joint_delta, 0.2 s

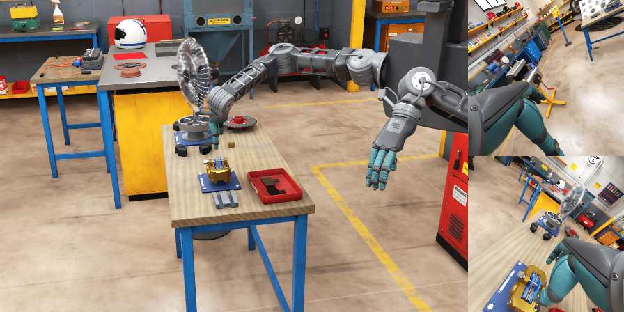R joints 51 91 -65 94 63 -103 133, 353 -674 174, -1 0 -100, -64 -77 0, 41, tips 15 9 124, 14 86 125, 6 43 74, -10 40 66. L joints 76 30 -60 102 48 -97 58, 584 86 347, 0 0 -100, -100 0 0, 96, tips 15 12 123, 21 -106 124, 4 -106 125, -13 -107 122. Torso joints 383. Camera 1613 518 850, -69 -60 -39, -65 76 -2

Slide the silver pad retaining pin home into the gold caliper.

R560570443591532488523499t500500500i501498500m500500500r500500500 L503499501498502498498500 T497
